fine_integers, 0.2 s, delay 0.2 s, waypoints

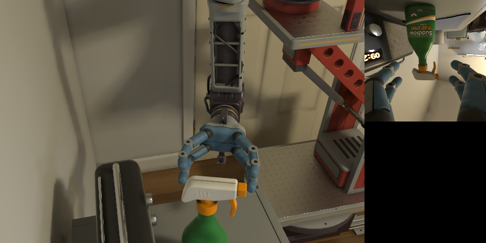R 561 524 147, 37 93 0, -93 37 0, 106, tips 18 -61 147, 18 61 147, -18 61 147, -18 -61 147. Camera 723 976 643, -17 -77 -62, -98 22 -1
56127,52423,14722,-9187,13671,9250,10606,1842,-6122,14699,1842,6084,14656,-1842,6084,14656,-1842,-6087,14655

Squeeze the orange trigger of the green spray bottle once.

56770,53929,14620,-9244,13744,9211,10327,1842,-5822,14699,1842,5884,14656,-1842,5884,14656,-1842,-5887,14655
